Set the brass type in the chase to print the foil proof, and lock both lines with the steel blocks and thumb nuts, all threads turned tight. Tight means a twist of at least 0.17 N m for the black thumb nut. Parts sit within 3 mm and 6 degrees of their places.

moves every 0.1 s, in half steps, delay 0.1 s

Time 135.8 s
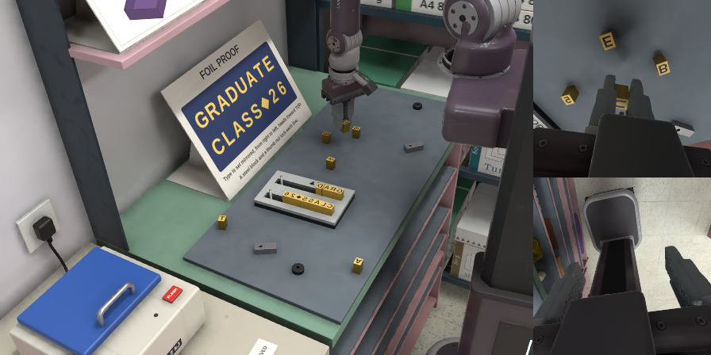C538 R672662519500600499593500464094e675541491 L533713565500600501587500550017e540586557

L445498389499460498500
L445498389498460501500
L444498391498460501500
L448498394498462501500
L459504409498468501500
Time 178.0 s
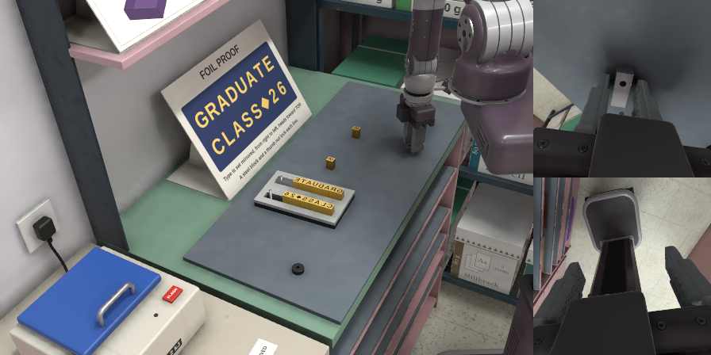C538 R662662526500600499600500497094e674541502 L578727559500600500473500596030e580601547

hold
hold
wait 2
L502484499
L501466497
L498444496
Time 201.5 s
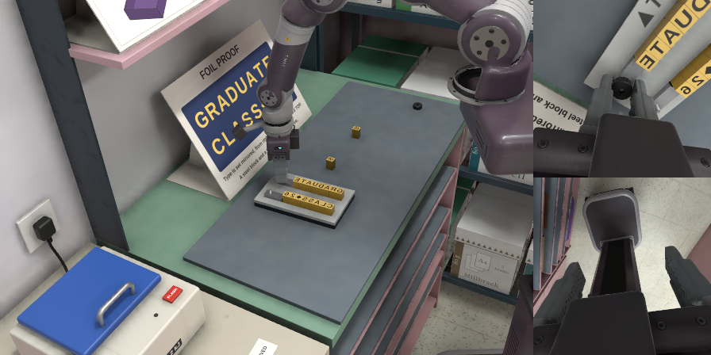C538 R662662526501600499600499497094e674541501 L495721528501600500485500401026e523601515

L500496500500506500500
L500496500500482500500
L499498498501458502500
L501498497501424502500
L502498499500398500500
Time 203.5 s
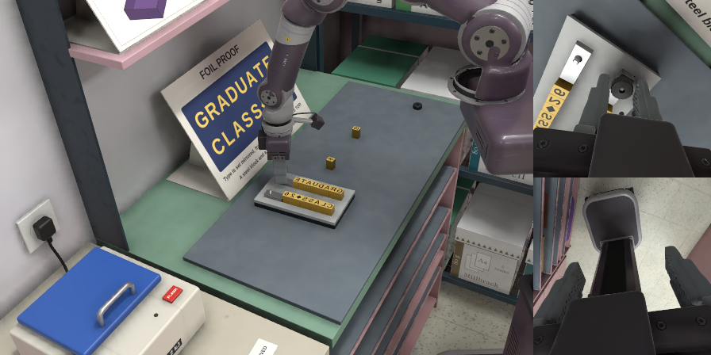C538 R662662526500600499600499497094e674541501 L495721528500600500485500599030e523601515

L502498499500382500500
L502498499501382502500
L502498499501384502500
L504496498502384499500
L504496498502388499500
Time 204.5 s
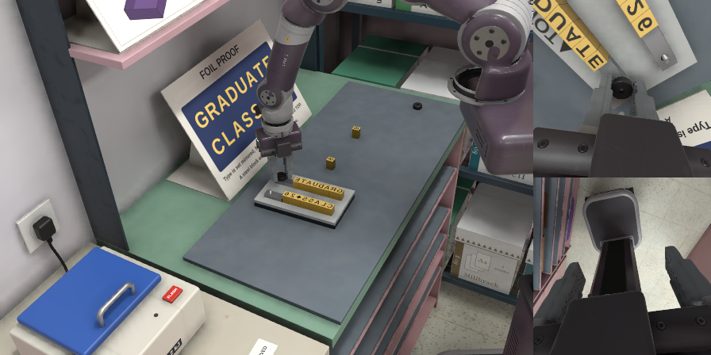C538 R662662526501600499600499497094e674541501 L495721528500600500404500473025e524601515

L504498498500520500495
L504498498500542500500
L504498498498574501500
L504498498498602501500
L504498498500616500500
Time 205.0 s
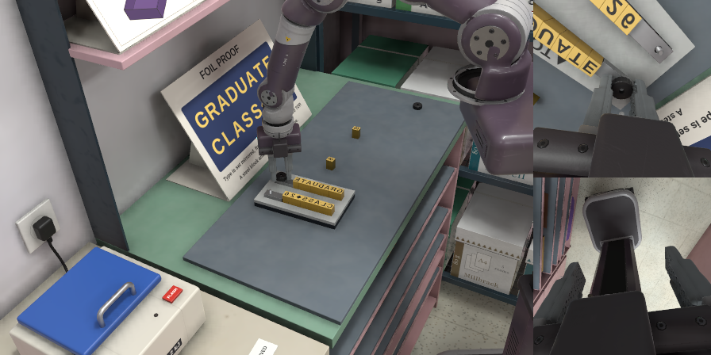C538 R662662526501600499600499497094e674541501 L495721528500600500401500515024e524601515

L504498498500616500500
L504498498498618501500
L504498498498618501500
L504498498499618498500
L504498498499618498500
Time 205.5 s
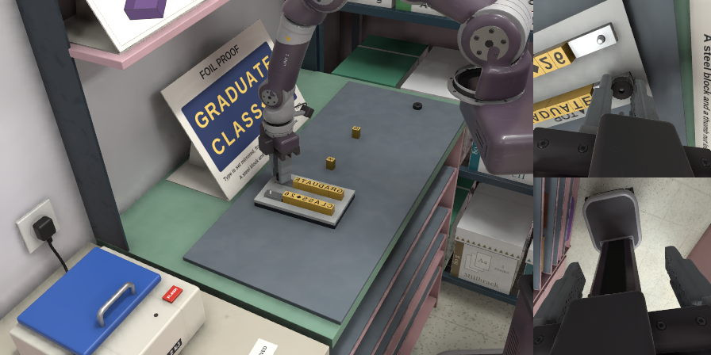C538 R662662526501600499600499497094e674541501 L495721528499600500458499591024e524601515

L504498498498618501500
L504498498498618501500
L504498498498616501500
L504498498498618501500
L504498498498618501500
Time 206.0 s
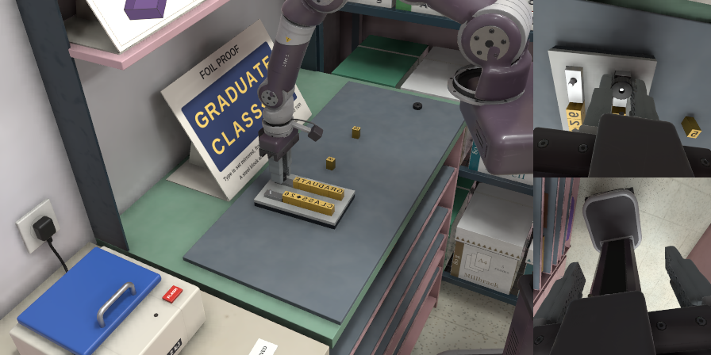C538 R662662526501600499600499497094e674541501 L495721528500600501571500570024e524601515

L504498498498616501500
L504498498498618501500
L504498498498616501500
L504498498498616501500
L504498498500616500500
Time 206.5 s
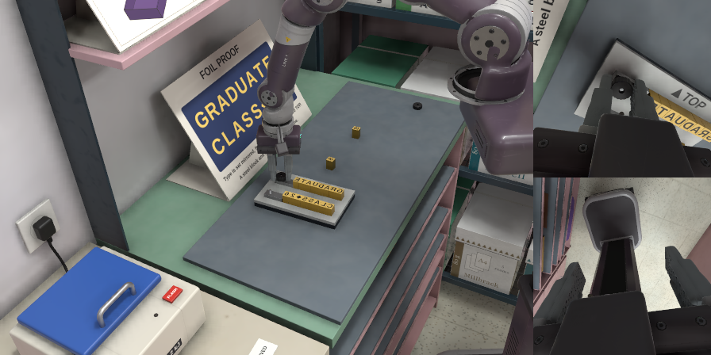C538 R662662526501600499600499497094e674541501 L495721528500600500595500468024e524601515

L504498498500618500500
L504498498500616500500
L504498498498618501500
L504498498498612501500
L504498498500586500500
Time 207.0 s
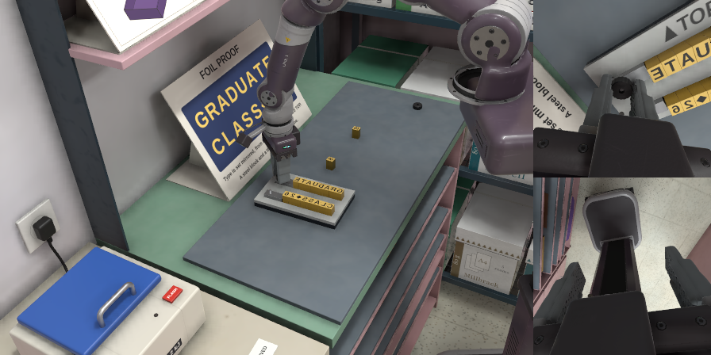C538 R662662526501600499600499497094e674541501 L495721528500600500514500401024e524601515

L504498498500558500510
L504498498500530500506
hold
hold
L500498500500496500500
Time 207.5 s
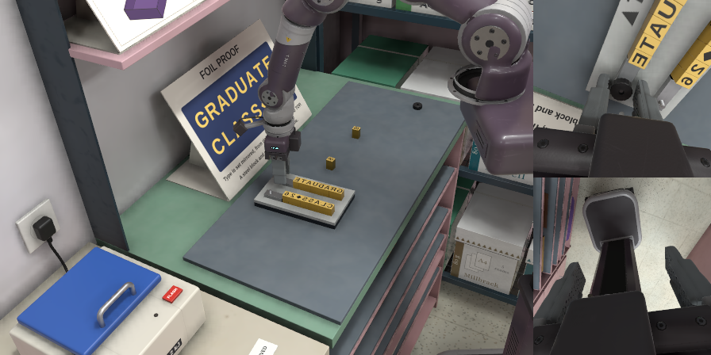C538 R662662526500600499600500497094e674541501 L496722528500600500477500403030e524601515

L500498500500480500500
L502498499500458500500
L502498499500426500500
L502496499500398500500
L502496499500388500500
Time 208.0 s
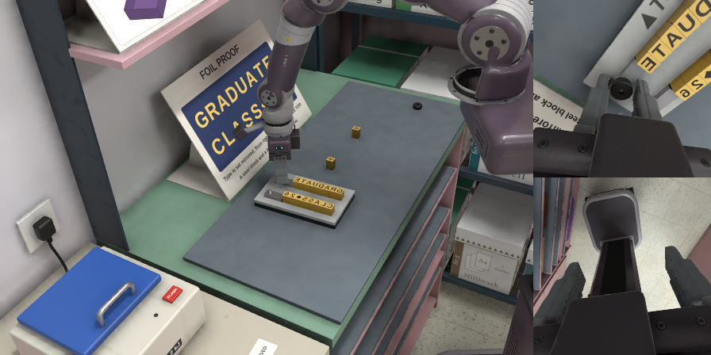C538 R662662526500600499600499497094e674541501 L495722528500600500520500402030e524601515

L502498499500384500500
L501498497500384500500
L501498497500382500500
L502498499501384502500
L502498499501382502500
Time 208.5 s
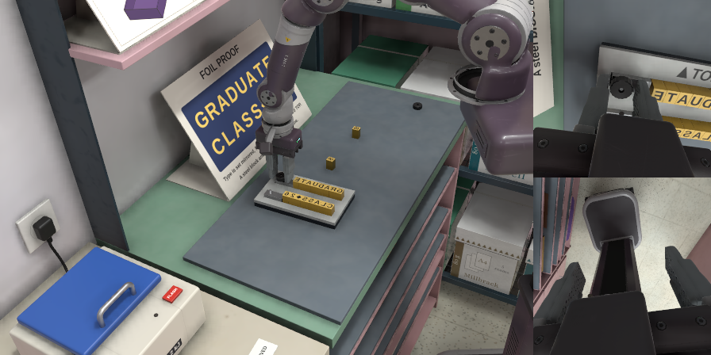C538 R662662526500600499600499497094e674541501 L495721528500600500596500473030e524601515

L502498499502382499500
L502498499502384499500
L502498499500384500500
L502498499500384500500
L502498499502382499500
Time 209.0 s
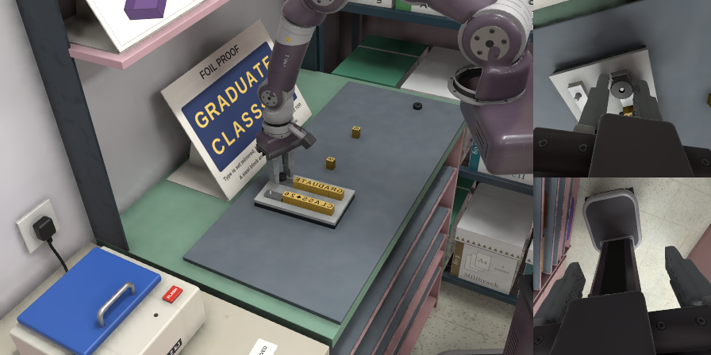C538 R662662526500600499600499497094e674541501 L495722528500600500567500575030e524601515

L502498499502382499500
L502498499500384500500
L502498499500384500500
L504498498500384500500
L504498498500384500500
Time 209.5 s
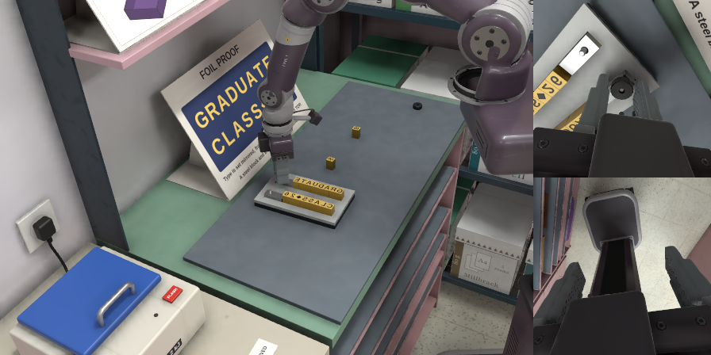C538 R662662526500600499600499497094e674541501 L495722528500600500473500596030e524602515

L502496499501384502500
L502496499501384502500
L502498499502384499500
L502498499502390499500
L502498499500414500500
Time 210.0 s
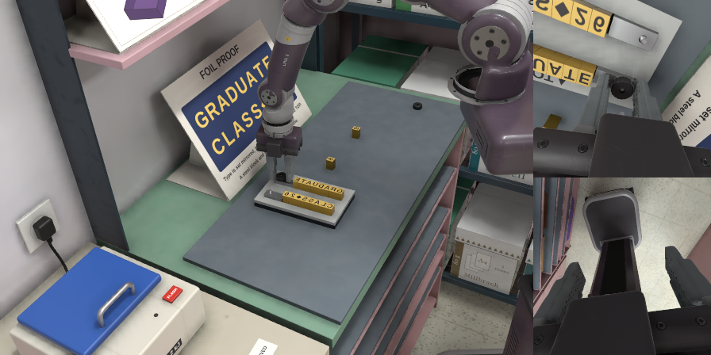C538 R662662526500600499600500497094e674541501 L495721528500600500400500509030e524602515

L502498499500442500490
L502498499500472500500
hold
hold
hold
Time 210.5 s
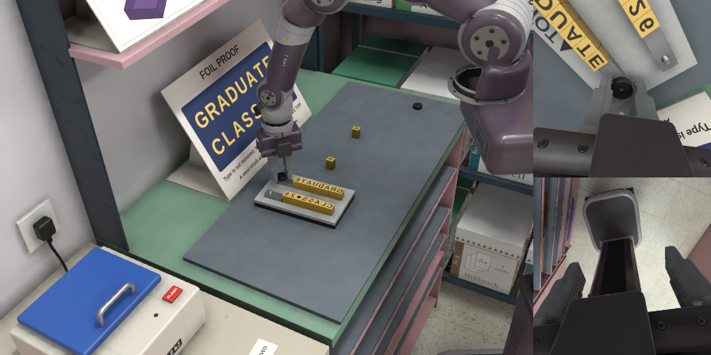C538 R662662526500600499600499497094e674541501 L495721528501600500404501472025e524602515

L504498498501500502495
hold
hold
L504498498500520500500
L502498499500544500500
L502498499498574501500
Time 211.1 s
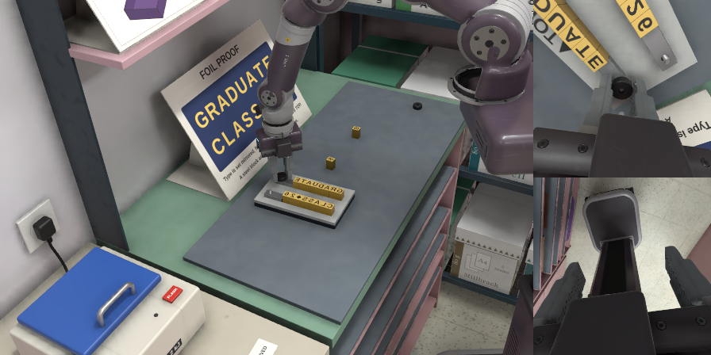C538 R662662526501600499600499497094e674541501 L495721528500600500401500483024e524601515

L502498499498600501500
L502498499500614500500
L504498498500618500500
L504498498500616500500
L504498498498616501500
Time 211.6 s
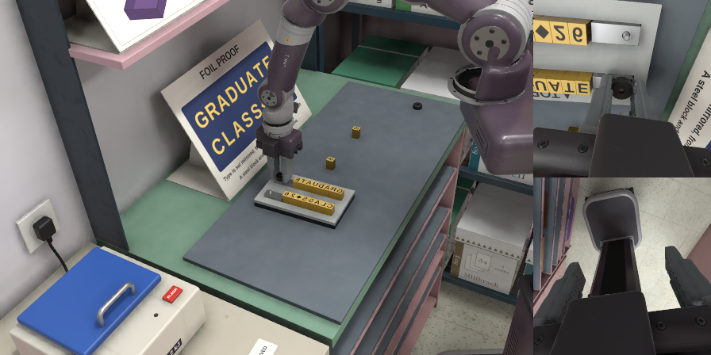C538 R662662526501600499600499497094e674541501 L495722528500600500431500573024e524601515

L504498498498616501500
L504498498499618498500
L504498498499618498500
L504498498498616501500
L504498498498616501500
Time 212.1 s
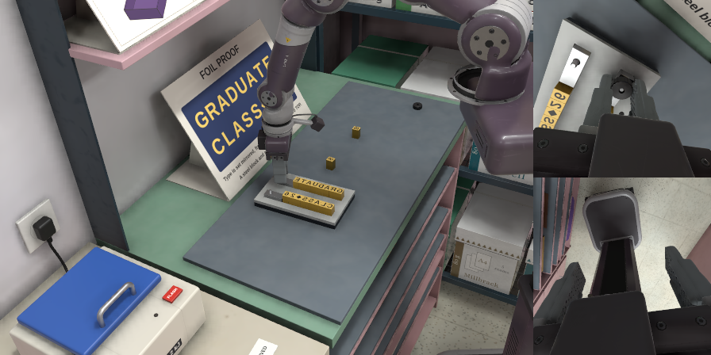C538 R662662526501600499600499497094e674541501 L495722528500600500523500597024e524601515

L504498498498616501500
L504498498500616500500
L504498498500618500500
L504498498498618501500
L504498498498616501500
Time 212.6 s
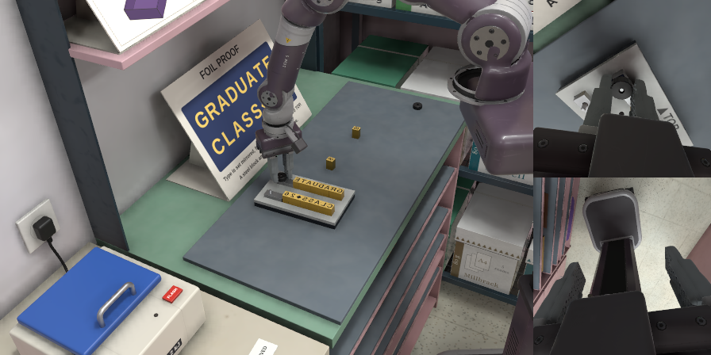C538 R662662526501600499600499497094e674541501 L495722528500600501597500522024e524601515

L504498498498616501500
L504498498500618500500
L504498498500616500500
L504498498500616500500
L504498498500618500500
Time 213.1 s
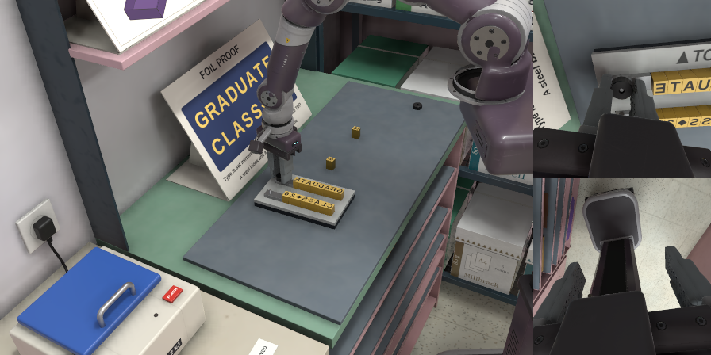C538 R662662526501600499600499497094e674541501 L495722528500600500555500416024e524602515

L504498498500612500500
L504498498500588500500
L504498498500558500510
L504498498500528500506
hold
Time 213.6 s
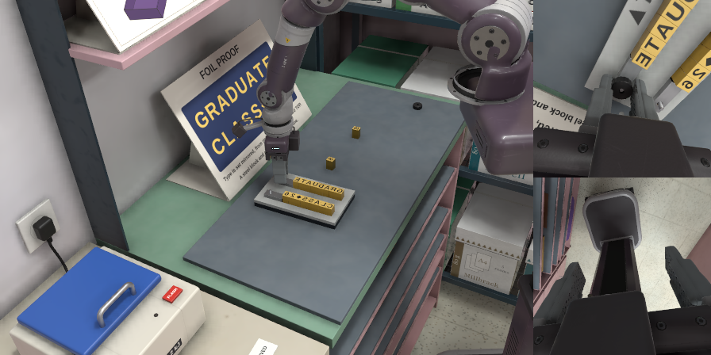C538 R662662526501600499600499497094e674541501 L496722528501600500479500402034e524602515

hold
L500498500500496500500
L500498500500480500500
L502498499501460502500
L501498497501428502500
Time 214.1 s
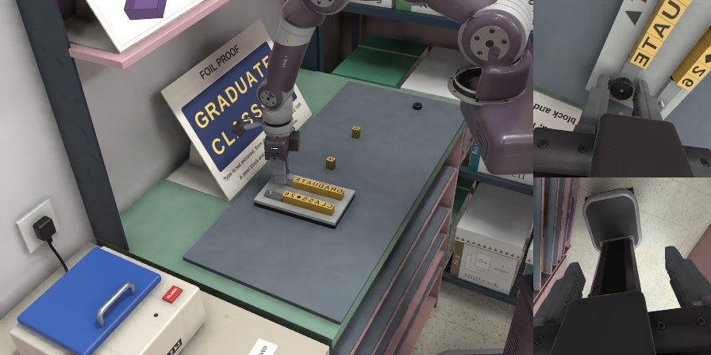C538 R662662526501600499600499497094e674541501 L495722528501600500488500401030e524602515

L502496499500398500500
L502496499500386500500
L502498499500382500500
L502498499500382500500
L502498499500382500500
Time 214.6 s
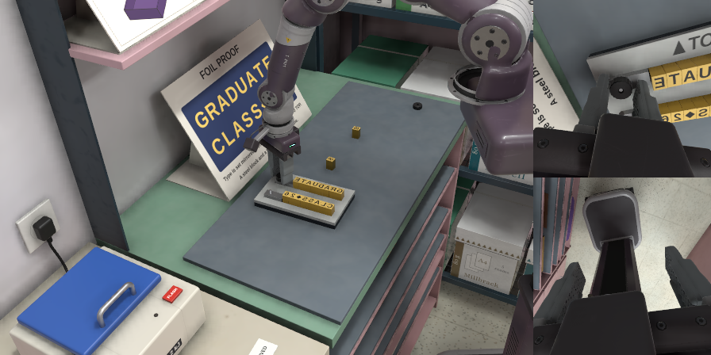C538 R662662526500600499600499497094e674541501 L495722528500600500576500434030e524602515

L502498499502382499500
L502498499502384499500
L502498499500384500500
L502498499500384500500
L502498499500382500500
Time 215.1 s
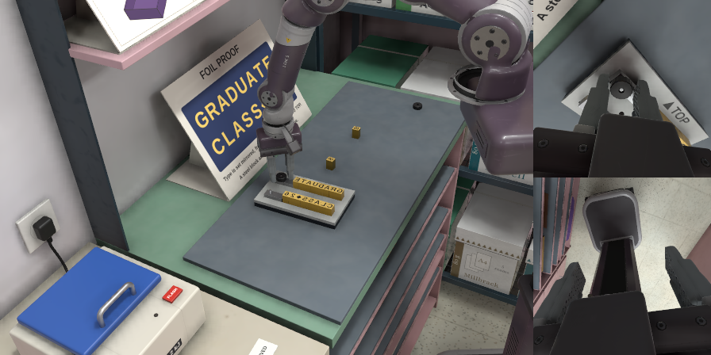C538 R662662526500600499600499497094e674541501 L495722528500600500596500528030e524602515

L502498499500384500500
L502498499502384499500
L502498499502382499500
L501498497500382500500
L502498499500384500500
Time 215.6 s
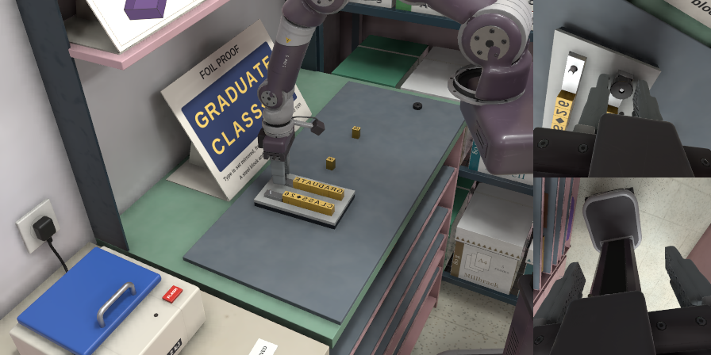C538 R662662526500600499600499497094e674541501 L495722528500600500506500600030e524602515

L502496499500384500500
L504496498500384500500
L502498499501382502500
L502498499501382502500
L502498499502384499500
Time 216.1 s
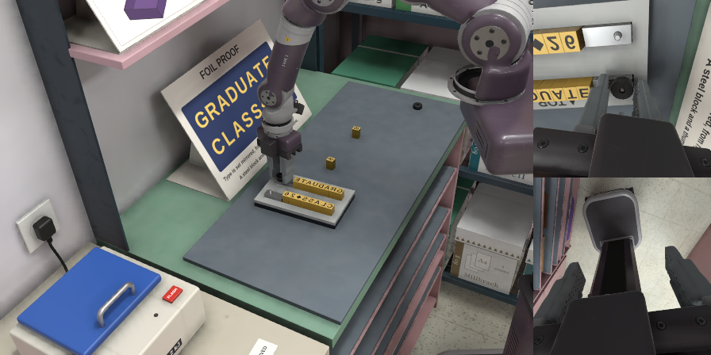C538 R662662526500600499600499497094e674541501 L495722528500600499413500550030e524602515

L502498499502390499500
L502498499500414500500
L502498499500444500490
L502498499501472502500
hold
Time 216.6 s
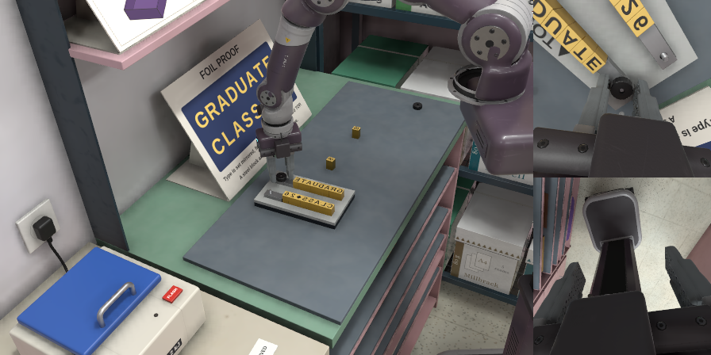C538 R662662526500600499600499497094e674541501 L495722528501600500404501474024e524602515

hold
L504498498500502500495
hold
hold
L502498499498526501490
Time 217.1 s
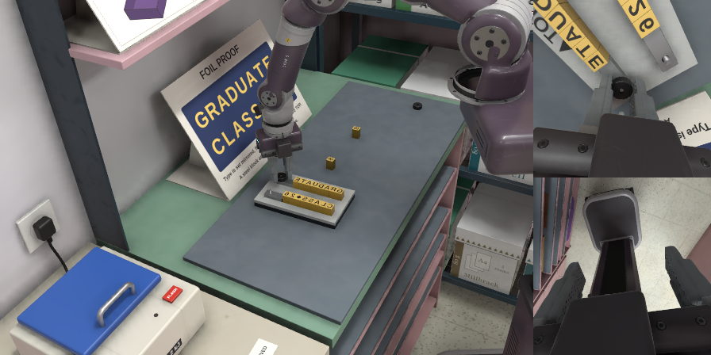C538 R662662526501600499600499497094e674541501 L495722528500600500404500473024e524602515

L502496499498558501500
L502496499500586500500
L502496499500604500500
L502496499500612500500
L504496498500614500500
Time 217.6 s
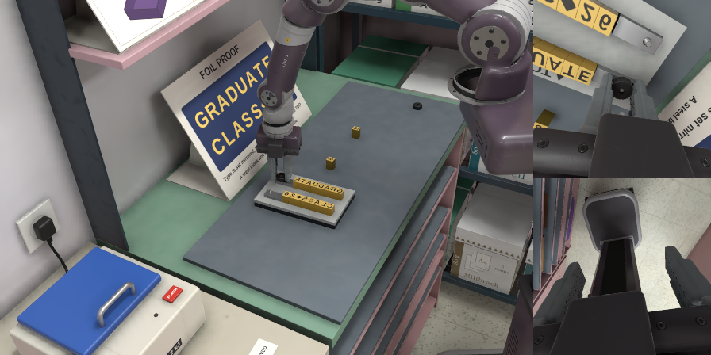C538 R662662526501600499600499497094e674541501 L495722528500600500409500542024e524602515

L504496498500614500500
L504496498500616500500
L504496498498614501500
L504496498498612501500
L504496498500614500500
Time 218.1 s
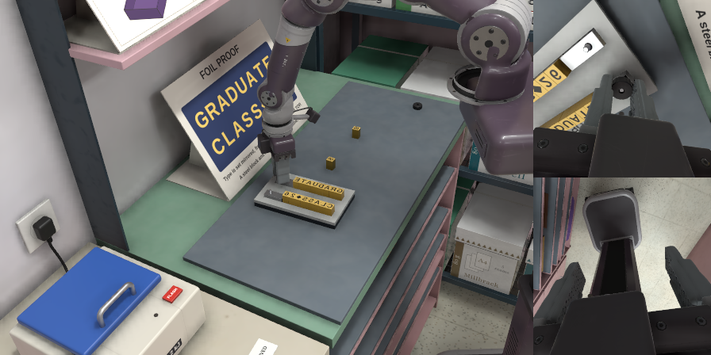C538 R662662526501600499600499497094e674541501 L495722528499600500494500600024e524601515

L504496498500614500500
L504496498498614501500
L504496498498614501500
L504496498498616501500
L504496498498614501500
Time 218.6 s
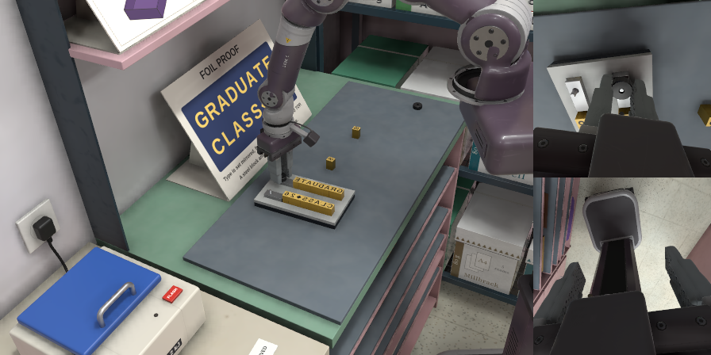C538 R662662526501600499600499497094e674541501 L495722528500600501585500552024e524601515

L504496498498614501500
L504496498498612501500
L504496498498606501500
L504498498500598500500
L504496498500586500500
